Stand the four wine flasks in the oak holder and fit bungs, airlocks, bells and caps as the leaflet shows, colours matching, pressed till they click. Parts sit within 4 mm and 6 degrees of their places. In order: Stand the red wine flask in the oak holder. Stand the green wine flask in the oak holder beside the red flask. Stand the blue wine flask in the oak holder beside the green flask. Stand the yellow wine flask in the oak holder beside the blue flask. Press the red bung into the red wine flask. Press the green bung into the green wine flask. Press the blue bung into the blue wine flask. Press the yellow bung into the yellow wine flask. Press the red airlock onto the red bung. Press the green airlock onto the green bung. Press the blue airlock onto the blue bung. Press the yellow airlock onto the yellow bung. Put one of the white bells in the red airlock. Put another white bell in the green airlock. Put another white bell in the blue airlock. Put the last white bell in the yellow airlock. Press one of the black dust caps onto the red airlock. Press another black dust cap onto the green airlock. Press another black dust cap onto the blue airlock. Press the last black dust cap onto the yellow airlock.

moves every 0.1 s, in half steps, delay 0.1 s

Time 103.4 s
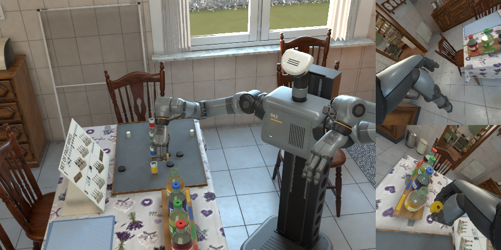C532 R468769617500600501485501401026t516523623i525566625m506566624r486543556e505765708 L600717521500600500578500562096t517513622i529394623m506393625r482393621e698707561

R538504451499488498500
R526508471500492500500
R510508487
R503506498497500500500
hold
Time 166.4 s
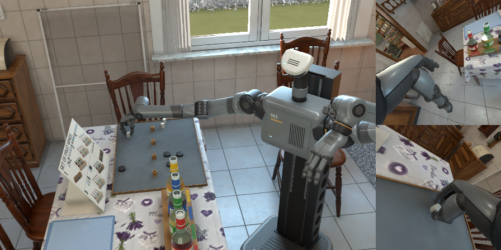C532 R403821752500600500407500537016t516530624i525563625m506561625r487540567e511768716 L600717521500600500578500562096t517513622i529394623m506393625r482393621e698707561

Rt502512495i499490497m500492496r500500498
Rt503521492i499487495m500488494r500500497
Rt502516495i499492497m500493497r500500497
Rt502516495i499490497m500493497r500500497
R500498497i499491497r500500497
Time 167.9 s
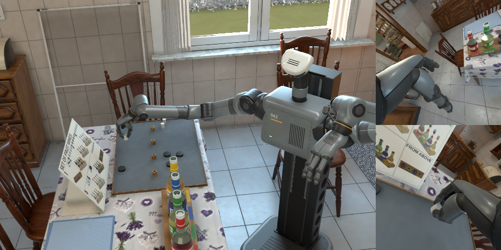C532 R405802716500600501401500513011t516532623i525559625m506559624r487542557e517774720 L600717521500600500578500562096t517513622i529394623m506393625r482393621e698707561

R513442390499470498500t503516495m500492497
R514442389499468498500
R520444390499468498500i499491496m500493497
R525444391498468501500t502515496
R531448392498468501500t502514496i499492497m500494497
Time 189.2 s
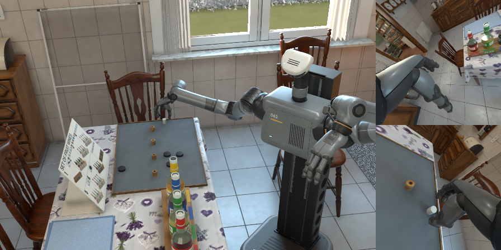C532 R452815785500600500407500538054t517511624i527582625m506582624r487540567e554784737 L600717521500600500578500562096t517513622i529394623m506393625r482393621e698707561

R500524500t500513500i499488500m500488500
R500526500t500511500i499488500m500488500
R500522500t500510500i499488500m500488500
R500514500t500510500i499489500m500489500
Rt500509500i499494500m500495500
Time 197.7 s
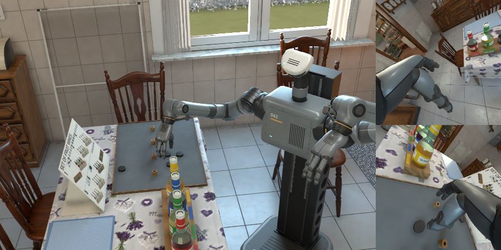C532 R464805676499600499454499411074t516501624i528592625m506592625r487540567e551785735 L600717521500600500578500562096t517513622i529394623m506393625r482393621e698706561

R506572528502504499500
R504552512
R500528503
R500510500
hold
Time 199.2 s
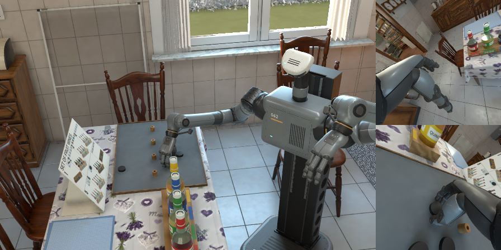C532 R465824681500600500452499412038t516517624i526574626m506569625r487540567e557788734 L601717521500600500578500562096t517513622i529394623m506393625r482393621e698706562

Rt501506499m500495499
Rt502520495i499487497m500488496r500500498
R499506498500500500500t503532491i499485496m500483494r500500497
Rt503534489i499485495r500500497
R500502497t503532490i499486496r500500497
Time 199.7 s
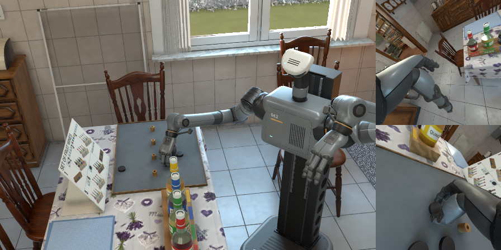C532 R465824681500600500452500412031t517519623i525567624m506566624r487540564e557788734 L601717521500600500578500562096t517513622i529394623m506393625r482393621e698706562

R498490484t503529492i499487497m500486495r500500497
R495474466t503526493i499488497m500487495r500500497
R489454438498500501500t502522495i499489497m500488495r500500497
R483444415498498501500t502518496i499491497m500490496
R483440400498498501500t502515497i499493498m500491497r500501497
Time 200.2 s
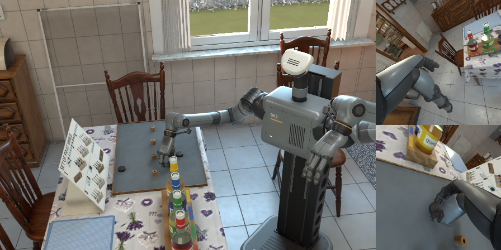C532 R463816668500600499453499412031t516520623i525568625m506566625r487540559e549788731 L600717521500600500578500562096t517513622i529394623m506393625r482393621e698706562

R481438394497498502500t502514498i500494499m500492498
R482438396497498502500t501514498
R482436396497498502500t501516497i499493499m500491497r500501499
R483434395496498501500t501515497 L500500500
R485436394496496501500t501514498m500492497r500501499
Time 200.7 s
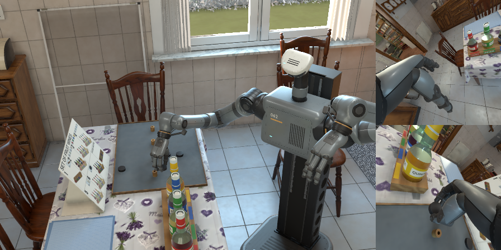C532 R458799640499600497454497411031t517519624i525568625m506566625r487542557e528786720 L600717521500600500578500562096t517513622i529394623m506393625r482393621e698706561

R487436392495496504500t501513498i500494499
R489436393495498504500
R492436393494498502500m500493497e439478423
R495438394494496502500t501512498i500495498e445476417
R499440393e451472414
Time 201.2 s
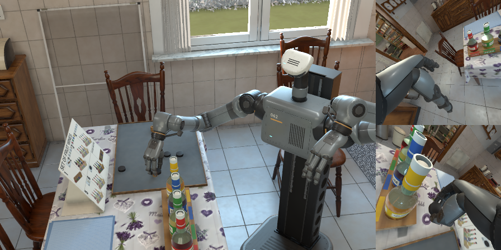C532 R455782611497600494457493410032t517519624i525568625m506566625r486543556e509779700 L600717521500600500578500562096t517513622i529394623m506393625r482393621e698707561

R501440389495498504500
R507442390495496504500t501516497i500494499m500492497
R513444388494496502500t501518496i500493498m500491496
R519448388t501519496i499492498
R524452389497498502500
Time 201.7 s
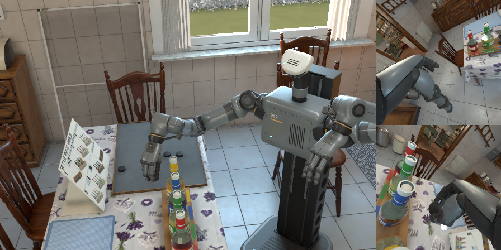C532 R457766580496600491459490409031t516519624i525568624m506566624r486543556e500769675 L600717521500600500578500562096t517513622i529394623m506393625r482393621e698707561

R530456387495496504500m500490497
R539462386494496502500t501519496
R547470387494496502500
R556476388
R563486390497498502500
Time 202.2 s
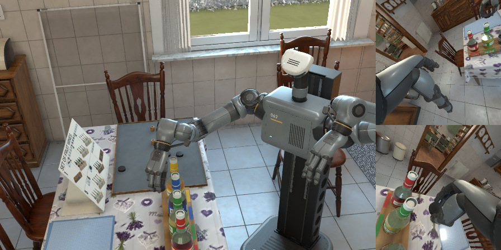C532 R467756550495599488462487409031t516519624i525568624m506566625r486543556e501759650 L600717521500600500578500562096t517513622i529394623m506393625r482393621e698707561

R565494396497498502500t502518496
R563502407496498501500
R556508425496498501500
R543514448
R528514467t502517497i500493499m500490496
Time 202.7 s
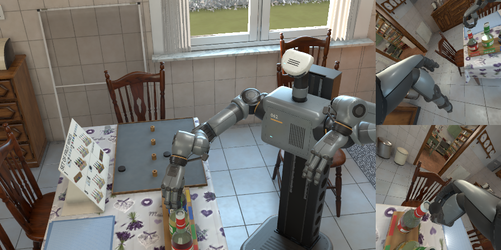C532 R482756528494599486463485408031t516519623i525568624m506566625r486543556e509754634 L600717521500600500578500562096t517513622i529394623m506393625r482393621e698707561

R514512485
hold
R500504500
R500502500t501516497
Rt501515497
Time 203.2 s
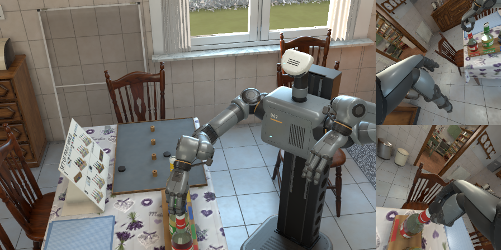C532 R483758526494599486463484408031t516519624i525568625m506566625r486543556e510755633 L600717521500600500578500562096t517513622i529394623m506393625r482393621e698707561

Ri500494498m500491496
Rm500491497
hold
Rt502518496i500493498m500490496
R501506504496500501500t502519496
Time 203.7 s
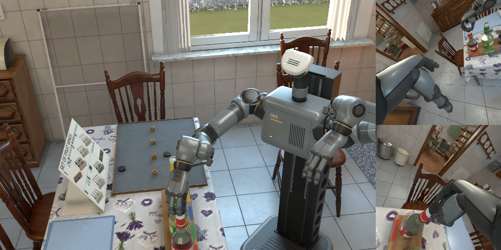C532 R483758526494599486463484408031t516519623i525568624m506566625r486543556e510755633 L600717521500600500578500562096t517513622i529394623m506393625r482393621e698707561

R500510507493500500500i500492498
R499510506496500501500t502520496m500489496
hold
R498502497
R498502494
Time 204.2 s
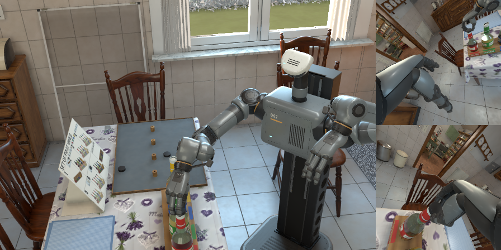C532 R483760526493598482463481409031t516519623i525568624m506566625r486543556e509758635 L600717521500600500578500562096t517513622i529394623m506393625r482393621e698707561

R500504493506500498500
R501506494513500498500
R501506494520500497500
R499508496522500496500
R500504497513500498500 L502500499
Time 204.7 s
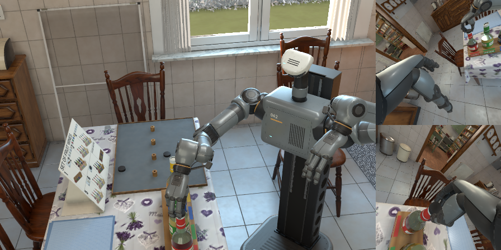C532 R483761525496600496463494407031t516519623i525568624m506566625r486543556e512751630 L600717521500600500578500562096t517513622i529394623m506393625r482393621e698707561

hold
hold
hold
R500512500t502523495i499490498m500487495
R500524500t503534489i499485496m500482492r500500501
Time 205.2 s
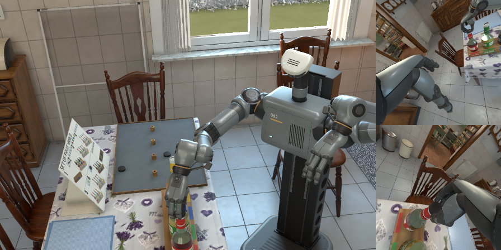C532 R483762525496600497463496407031t516519623i525567624m506566625r486543556e512751629 L600717521500600500578500562096t517513622i529394623m506393625r482393621e698707561

R500528500t504537488i499484495m500481491
R498532501i499484495
R497532500
R499528498i499482494m500482492r500500499
R499518498
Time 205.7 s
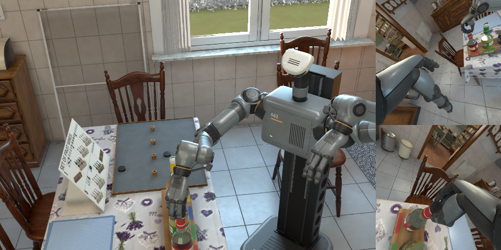C532 R483763525496600496463495407029t515521623i525567624m506566624r486543557e512752630 L601716522500600500578500562096t517513622i529394623m506393625r482393621e698706561

R499508498
R499506498
hold
hold
R500502500t504528492i499487496m500486495
R500500500t501510499i500495499m500495499
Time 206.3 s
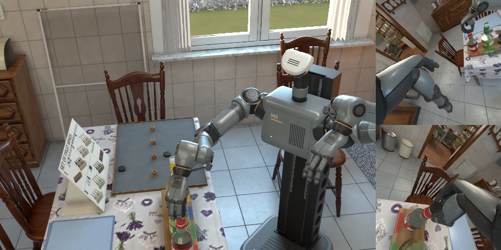C532 R483763525496600497463496407030t515520623i525567624m506566624r486543556e512751629 L600717521500600500578500562096t517513622i529394623m506393625r482393621e698707561

R500500500t500499500i500501500m500501500
Rt500499500i500501500
R501498502t500499500i500502500m500501500
R500494500t500498500i500502500m500502500
R500478500t501496500i500505500m500507500r500499502
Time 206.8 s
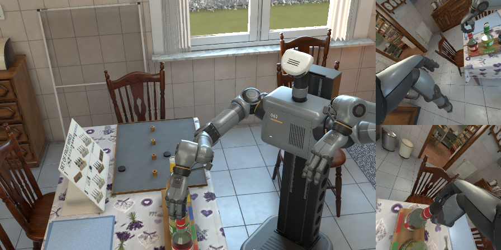C532 R483762525496600497463496407036t515517624i526570625m506569625r486543556e512751629 L600717521500600500578500562096t517513622i529394623m506393625r482393621e698707561

R497464502t501493500i501511500m500513499r500499505
R481470512500502500500t501489500i501515500m500516500r500497506
R461486524500506500500t501486500i502517500m500516500r500498506
R432500543500510500500t501491500r500499505
R410508560500514500500r500501504
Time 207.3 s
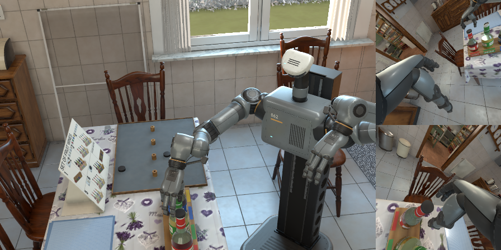C532 R475757530496600498459496409071t516502624i528590625m506590625r487540564e510749631 L601717521500600500578500562096t517513622i529394623m506393625r482393621e698707561

R403514573499518498500m500502500
R406520578500520497500r500500501e468514554
R410528583502522499500
R415532589500524500500
R421536595500524500500
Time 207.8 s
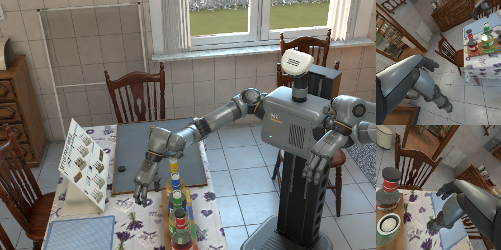C532 R450763552497600498442496418074t517501624i528592625m506592625r487540566e502754646 L600717521500600500578500562096t517513622i529394623m506393625r482393621e698707561

R426538598502524499500
R435542599502526499500
R443546601502526499500
R447548605502526499500
R451548607502526499500
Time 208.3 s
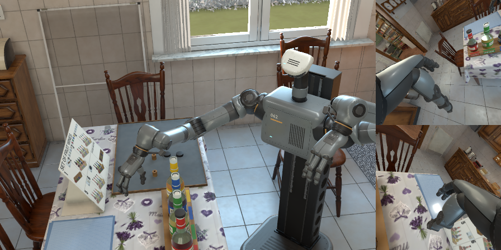C532 R433774580497600499424497435074t517501624i528592625m506592625r487540566e499763665 L600717521500600500578500562096t517513622i529394623m506393625r482393621e698707561

R456550608502526499500e502526579
R461552607499524498500
R463552608499524498500
R464552612502524499500
R466552611502524499500
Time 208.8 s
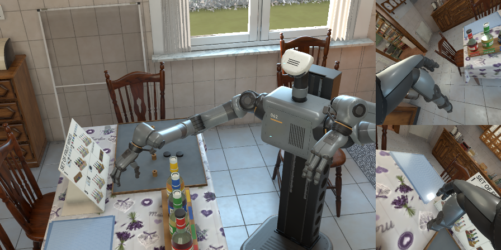C532 R422788610498600500411498454074t517501624i528592625m506592625r487540566e501770686 L600717521500600500578500562096t517513622i529394623m506393625r482393621e698707561

R467552610502522499500
R469554611502522499500
R468552614500522500500
R470552613500520500500
R468552614502518499500
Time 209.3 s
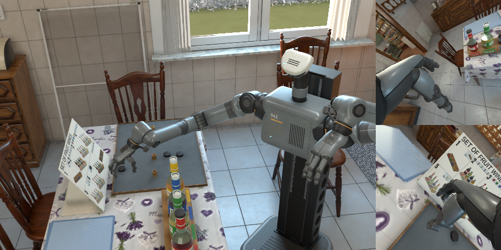C532 R414803640499600500404499473074t517501624i528592625m506592625r487540566e507775702 L600717521500600500578500562096t517513622i529394623m506393625r482393621e698707561

R467550612502516499500
R467550610500516500500
R470548600500514500500
R473544588500512500500
R481536567500508500500
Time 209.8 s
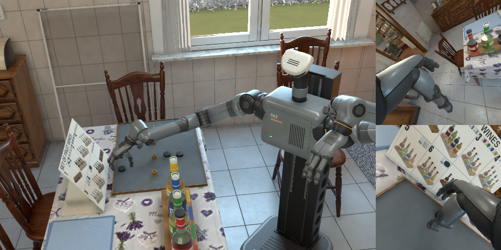C532 R406816669500600500401500486074t517501624i528592625m506592625r487540566e512776710 L600717521500600500578500562096t517513622i529394623m506393625r482393621e698707561

R486526545500506500500
R491514522
R498506507
hold
hold
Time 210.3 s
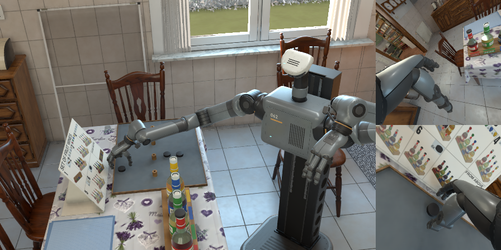C532 R404819675500600499401500489074t517501624i528592625m506592625r487540566e512776710 L600717521500600500578500562096t517513622i529394623m506393625r482393621e698707561

hold
hold
R499510498t500506500i499494500m500495500
R497518500503500500500t500511500i499490500m500490500
R500516500t500509500i500496500m500496499
R501510502500500500500t500501500i500499500m500499500
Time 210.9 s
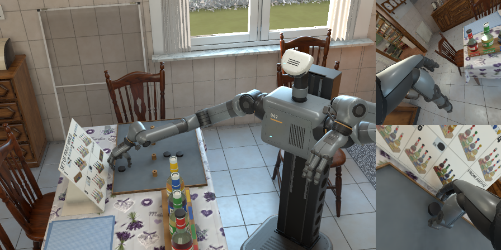C532 R403822675500600501401500489058t517510624i527584625m506585625r487540566e512777709 L600717521500600500578500562096t517513622i529394623m506393625r482393621e698707561

R506506501t500502500i500497500m500497500
R508504501t501511500i499493500m500493500r500500499
R508506501t502524497i499488499m500487498r500500497
R506506501t502527495i499485498m500486497e502496509
Rt499491500i500504500m500504500r500500502
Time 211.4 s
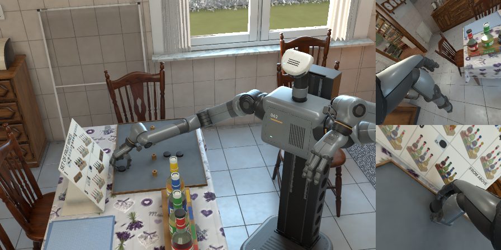C532 R405823675500600500401500489033t518526623i526575624m506576623r487540564e513778710 L600717521500600500578500562096t517513622i529394623m506393625r482393621e698707561

Rt499483501i501507500m500507501r500500503
Rt499481501i501508501m500508502
Rt500493500i500503500m500503501
Rt500506500i500497500m500497500
R501504502t500514500i499490500m500490500
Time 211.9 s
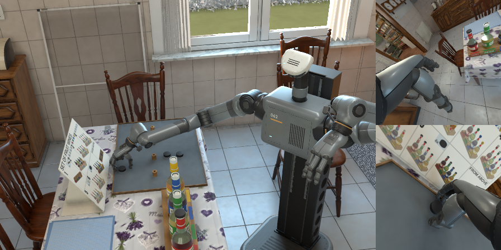C532 R405823675500600500401500489054t517511623i527581624m506582625r487540567e513777711 L600717521500600500578500562096t517513622i529394623m506393625r482393621e698707561

R501506502t500513500i499488500m500488500
R501506502t500507500i499492500
Rt501513498i500495499m500494498r500500499
Rt502526493i499490498m500490496r500500497
Rt504536487i499485496m500485494
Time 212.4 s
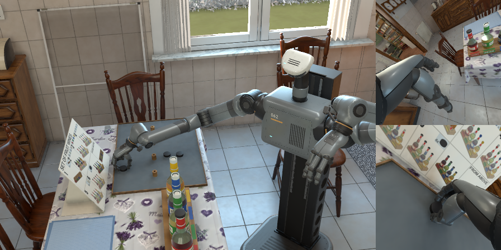C532 R405824675500600500401500489032t517522623i526570624m506571624r487540566e513777711 L601717521500600500578500562096t517513622i529394623m506393625r482393621e698707561

Rr500500497
R498504501i499483495m500483494r500500497
R499502498t503531490i499484496m500484495r500500497
R503492488500498500500t503528491i499486496m500485495r500500497
R509478468500494500500t503525492i499487497m500487496r500500497
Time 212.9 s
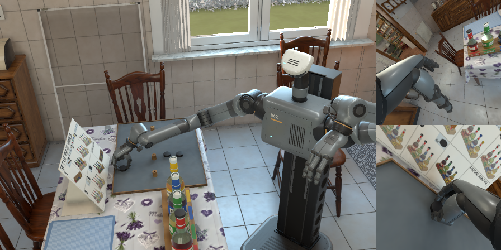C532 R406824674500600500401500488030t516524623i526570624m506571624r487540561e513777711 L600717521500600500578500562096t517513622i529394623m506393625r482393621e698707561

R518460441498488501500t503522494i499490498m500489497
R527450420500482503500t503519495m500490497r500501498
R535444406500476503500t502518496i499490498
R538440401500474503500t502517496i499491498r500501499
R541436404498472504500r500501499
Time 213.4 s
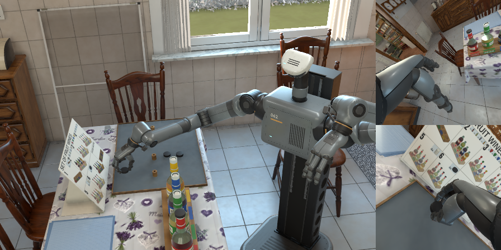C532 R413810653497600500404498471031t517523623i526570625m506571625r487541558e512776710 L600717521500600500578500562096t517513622i529394623m506393625r482393621e698707561

R542434406497470502500r500501499
R544432409498470501500t502520495i499490498r500501499
R545430411497470502500t502521495m500489497
R549428413497468502500
R552428416497466502500
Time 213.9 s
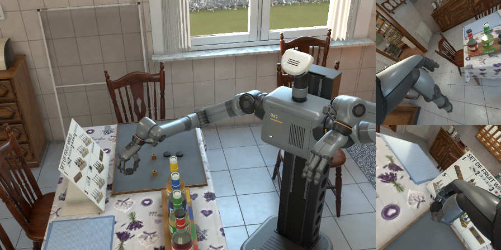C532 R425792628495600497417494445031t517523624i526570625m506571625r486543557e507773705 L600717521500600500578500562096t517513622i529394623m506393625r482393621e698707561

R553426417497466502500
R555428421497468502500t502519495m500490497
R560430420497468502500
R561432421496470501500t502518496i499491498
R565434421496470501500
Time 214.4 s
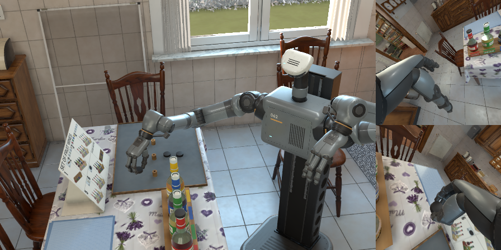C532 R441773605494600493437490423031t517523624i526570625m506571625r486543557e502768695 L600717521500600500578500562096t517513622i529394623m506393625r482393621e698707561

R569438418497470502500
R572444416497470502500
R573452415496472501500
R574460412496474501500
R575468411496476501500
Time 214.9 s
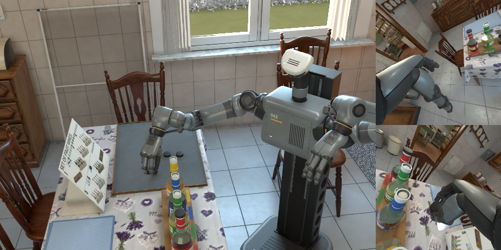C532 R460759582494599488460487409031t517523624i526570625m506571625r486543557e498764680 L600717521500600500578500562096t517513622i529394623m506393625r482393621e698707561

R574478409497478500500
R571486409497480500500
R563496417497484500500
R553504430497488500500
R537510450497492500500
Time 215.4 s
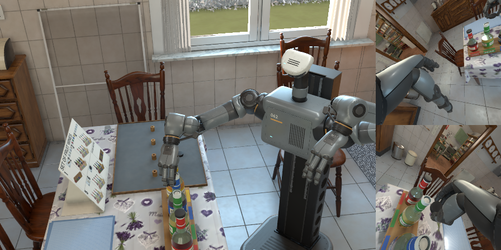C532 R478756559497599486476486404031t517523624i526570625m506571625r486543557e498761662 L600717521500600500578500562096t517513622i529394623m506393625r482393621e698707561

R522512469497494500500
R509510486t502517496i499492498m500491497
R502506496498500501500
hold
hold
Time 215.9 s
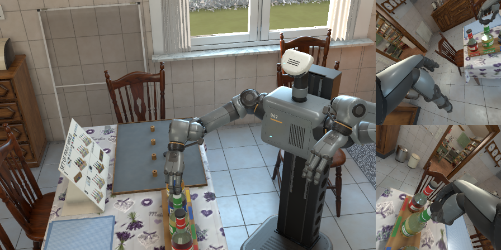C532 R481758554497599485478485404031t517523624i526570625m506571625r486543557e499762660 L600717521500600500578500562096t517513622i529394623m506393625r482393621e698707561

Rt502519495i499491498
R500500500
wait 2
R501506502497500500500
R501512504496500501500
R500510503
R499504498
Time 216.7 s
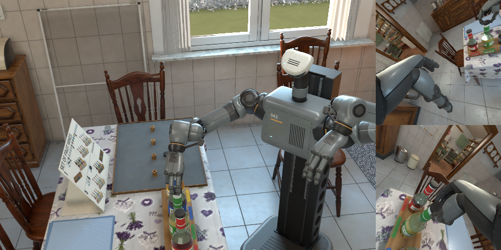C532 R481760555496598483478483404031t517523624i526570625m506571625r486543557e500764661 L600717521500600500578500562096t517513622i529394623m506393625r482393621e698707561

R501502494
R500502493
R500502493506500498500
R499504496513500498500
R499506496520500500500
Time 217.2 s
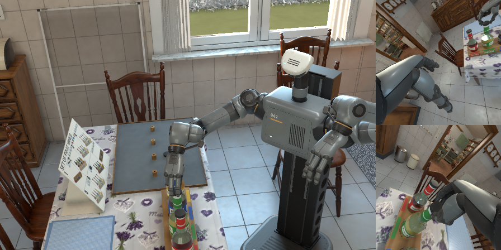C532 R481760553497599486478486403031t517523624i526570625m506571625r486543557e500762659 L600717521500600500578500562096t517513622i529394623m506393625r482393621e698707561

R499506496523500500500
R500504497514500499500
hold
hold
hold
